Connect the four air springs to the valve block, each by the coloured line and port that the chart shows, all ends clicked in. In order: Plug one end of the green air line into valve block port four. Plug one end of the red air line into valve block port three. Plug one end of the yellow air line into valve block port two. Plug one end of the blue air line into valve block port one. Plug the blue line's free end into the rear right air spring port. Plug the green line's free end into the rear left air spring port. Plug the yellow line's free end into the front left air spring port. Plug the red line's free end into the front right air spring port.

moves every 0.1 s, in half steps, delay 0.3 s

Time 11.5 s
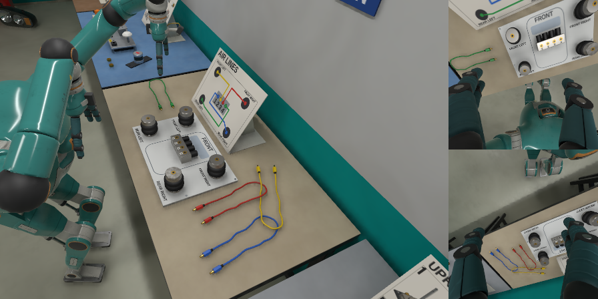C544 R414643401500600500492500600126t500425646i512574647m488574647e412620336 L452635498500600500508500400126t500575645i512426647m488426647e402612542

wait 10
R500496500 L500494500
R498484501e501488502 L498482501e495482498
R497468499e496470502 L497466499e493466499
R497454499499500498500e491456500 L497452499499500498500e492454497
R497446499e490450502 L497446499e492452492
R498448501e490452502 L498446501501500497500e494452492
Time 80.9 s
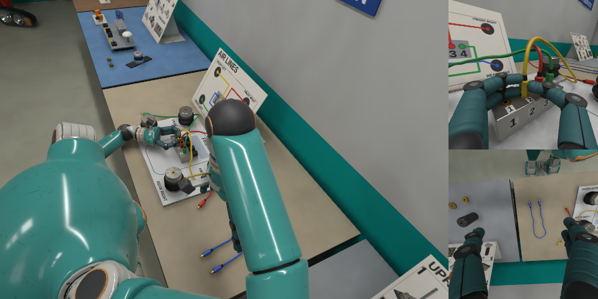C544 R508629332501600500458500591126t500425646i512574647m488574647e527607270 L469706470599494485485502401006t500514630i512492632m488489631e365719421

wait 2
L500518500t500487492i500511493m500511494
L500522500
hold
Lt500486491i500512493m500512494
L500522500
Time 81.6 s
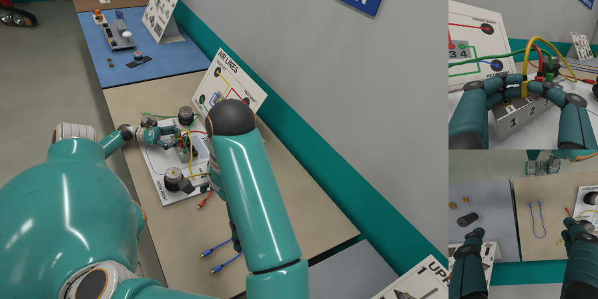C544 R508629332501600500458500591126t500425646i512574647m488574647e527607270 L469706470599493485485503401006t500514630i512492632m488490631e365719421

Lt500485490i500512492m500513493
hold
Lt500484489i500513491m500514492
L500520500
L500510500
L500502500t500483488i500514491m500515491
L500498500
Lt500482487i500515490
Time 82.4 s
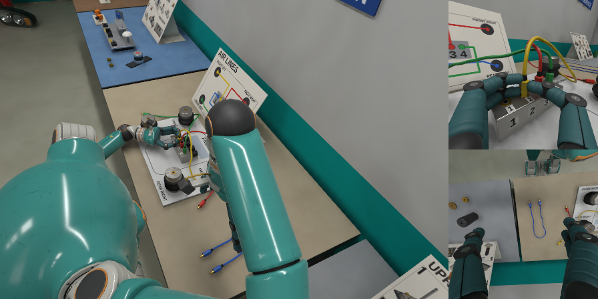C544 R508629332501600500458500591126t500425646i512574647m488574647e527607270 L469706470599493485485503401006t500514630i512492632m488490631e365719421

hold
L499500498497500499500
hold
hold
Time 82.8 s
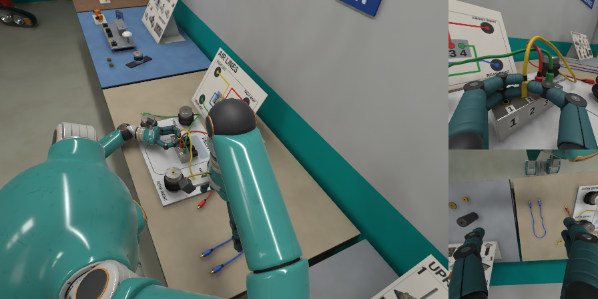C544 R508629332501600500458500591126t500425646i512574647m488574647e527607270 L469706470599494485485502401006t500514630i512492631m488490631e365719421

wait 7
Rt500504500i500496500m500496500 Lm500516491
Rt500512500i500488500m500488500 Lt500488491i500508494m500509494
Lt500500498i500495498m500497498
Rt500510499i500490499m500490499 Lt500509499i500488499m500489499
Rt500507499i500490499m500490499 L500500500t500512500i500486500m500487500
Rt500506500i500489500m500489500 Li500487500m500487500
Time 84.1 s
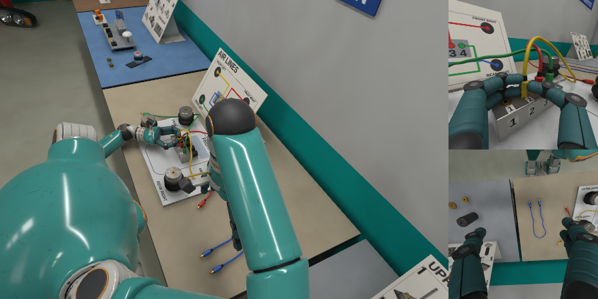C544 R508629332501600500458500591116t500433646i512566647m488566647e527607270 L469706470599494485485501401006t500514630i512492631m488489631e365719421

Rt500506500i500488500m500488500 Lt500505500i500494500m500491500
Rt500506500i500487497m500487497 Lt500501500m500494500
Rt500507500i500488494m500488494
Rt500508500i500487487m500487487 Lm500499500
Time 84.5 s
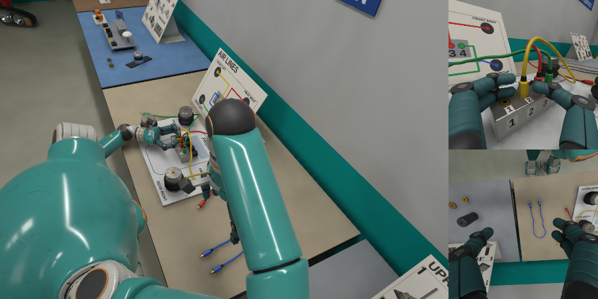C544 R508629332501600500458500591094t500442645i512553646m488553646e527607270 L469706470599494485485501401030t500524630i512478630m488477630e365719421

Rt500509499i500488487m500488487
Rt500509495i500489490m500489490 Lm500501501
Rt500510492i500490496m500490496 Lm500502501
Rt500510489i500492499m500492499 Lm500503501
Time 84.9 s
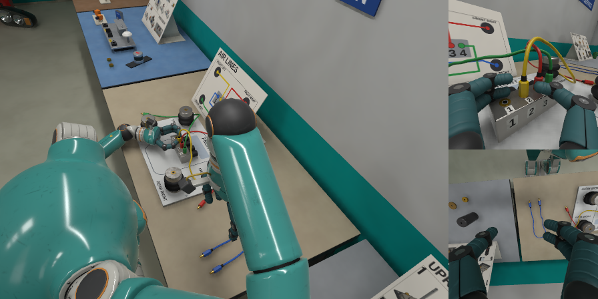C544 R508629332501600500458500591068t500450645i512536638m488536638e527607270 L469706470599494485485501401032t500525630i512477630m488473630e365719421

Rt500512488 Lm500503500
Rt500510492 Lm500503500
Rt500508496 Lm500503499
Rt500506499
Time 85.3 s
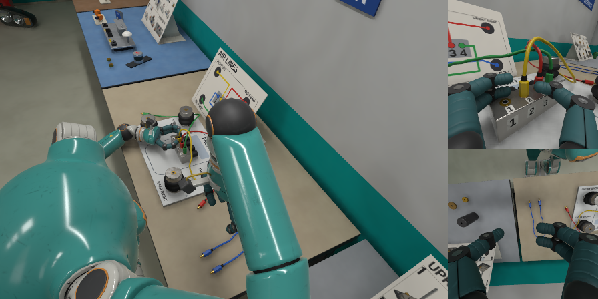C544 R508629332501600500458500591044t500464636i512524631m488524631e527607270 L469706470599494485485501401032t500525630i512477630m488475631e365719421

Rt500495503
Rt500503500
R502500499 L498500501
R508498499504502500500e494498485 L487496501502500504500
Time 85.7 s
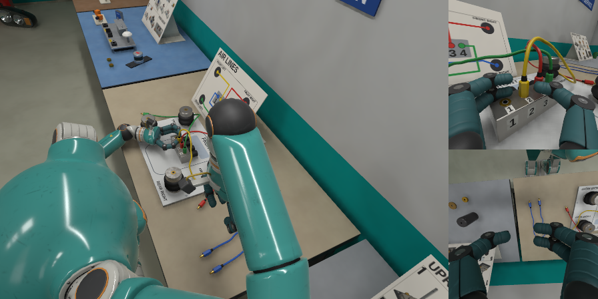C544 R508629332501600500458500591032t500474630i512523631m488523631e527607270 L469706470599494485485501401030t500524630i512477630m488477631e365719421

R521496497511506500500e487500471 L476490504501500508500m500501500
R541494493520510500500e482508453 L461484506501500513500
R561496489526512499500e481520443 L451482508503500516500m500499500
R581498486530514498500 L443478510504500518500m500499500
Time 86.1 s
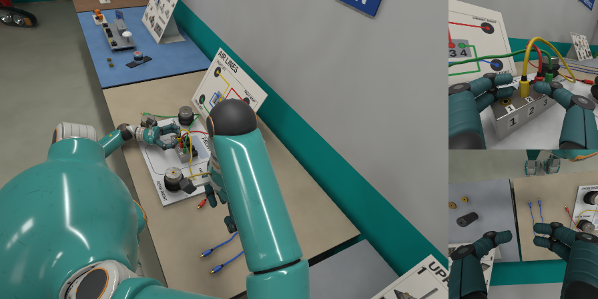C544 R510629332500600502459498591030t500475630i512523631m488523631e525607267 L467705470599496485485501401030t500524630i512477630m488478630e362717421

R596500484529512496500 L439476511503500521500
R601502482526504495500 L439476511503500521500
R600504480519496494500 L440472509503500521500
R589508478510490493500 L448456510502500519500
